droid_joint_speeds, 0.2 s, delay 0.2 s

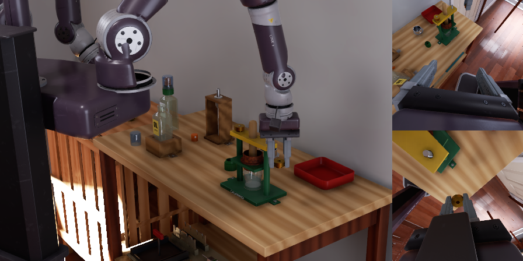R joints 38 40 38 88 1 13 -72, 352 -418 152, 2 -1 -100, 53 -85 2, 27. L joints -10 2 56 124 117 44 -8, 281 7 285, 17 -66 -73, -98 -18 -7, 94. Torso joints 945. Base. Camera -990 -1099 813, 77 53 -36, 56 -83 -3

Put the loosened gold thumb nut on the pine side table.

[0.01, 0.50, -0.03, -0.31, 0.02, -0.16, 1.87, 1.00, 0.00, 0.00, 0.00, 0.00, 0.00, 0.00, 0.00, 0.00, 0.000, 0.000, 0.000, 0.00]
